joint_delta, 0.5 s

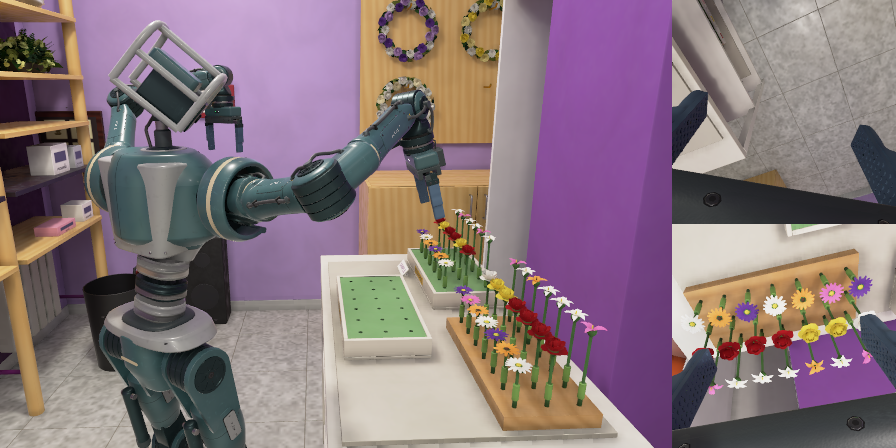R joints 63 116 -37 108 100 -101 50, 260 -564 400, 20 -18 -96, 78 62 5, 110. L joints 140 39 -104 100 131 -102 60, 373 164 465, 0 0 -100, 0 100 0, 110. Torso joints 493. Base. Camera -700 -972 639, 80 54 -26, 56 -83 0

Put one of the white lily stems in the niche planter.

R705439278508384490522500 L500499500499500499500500 T499 B500500500
